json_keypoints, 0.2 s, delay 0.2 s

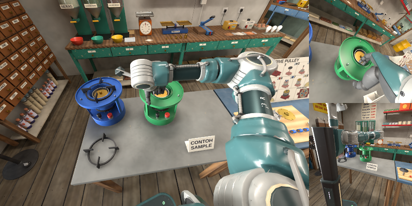R 493 -179 241, -1 2 -100, 69 -73 -2, 63, tips 14 10 124, 23 88 126, 6 88 125, -10 43 56, -22 41 51. Base. Head -23 48. Camera 126 -36 642, 62 -26 -74, -39 -92 0
{"arm": {"points": [493.4, -181.5, 361.3, 464.3, -149.0, 242.1, 520.8, -209.2, 240.5], "thumb": [14.4, 10.2, 124.3], "index": [23.2, 87.5, 125.7], "middle": [5.9, 88.0, 125.1], "ring": [-10.3, 42.7, 56.4], "little": [-22.1, 41.4, 51.2]}, "base": [0.0, 0.0, 0.000], "head": [-0.400, 0.837]}

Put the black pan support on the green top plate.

{"arm": {"points": [474.8, -95.5, 357.5, 438.1, -69.3, 238.0, 507.4, -122.7, 237.0], "thumb": [14.6, 6.4, 124.2], "index": [23.2, 87.6, 125.6], "middle": [6.0, 87.7, 125.1], "ring": [-10.2, 41.2, 62.4], "little": [-22.1, 40.2, 57.2]}}
